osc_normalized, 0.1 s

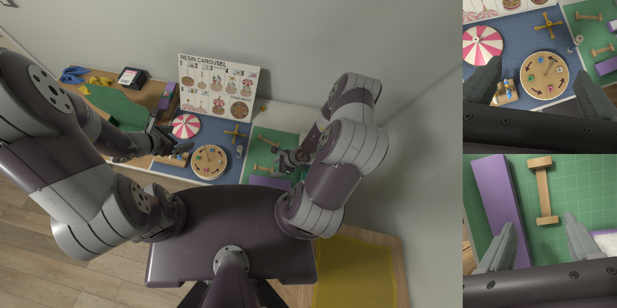R 302 -216 68, 7 32 -95, 98 -21 1, 61. L 331 174 322, 54 -42 -73, -64 -77 -3, 94. Base. Camera 2 -2 887, 42 -1 -91, -2 -100 0

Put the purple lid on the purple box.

[-0.077, 0.117, -0.004, -0.023, 0.002, 0.010, -0.30, 0.000, 0.000, 0.000, 0.000, 0.000, 0.000, -1.00, 0.000, 0.000, 0.000]
